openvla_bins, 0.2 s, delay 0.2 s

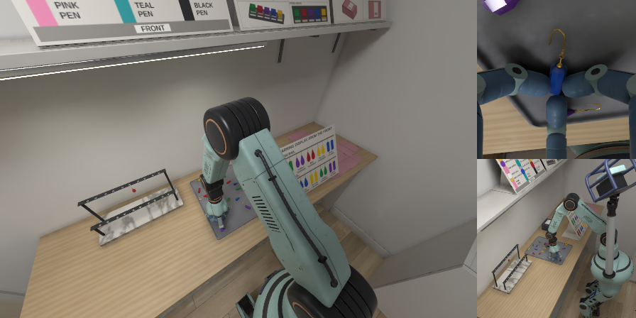R -86 295 746, 7 85 52, 97 7 -24, 11, tips 0 -14 132, 11 7 132, -11 6 131. Base. Camera 739, 0 -72 -70

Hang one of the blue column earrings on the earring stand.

105 108 118 148 113 155 13 128 128 128 128 128 128 128 128 128 128 128 128
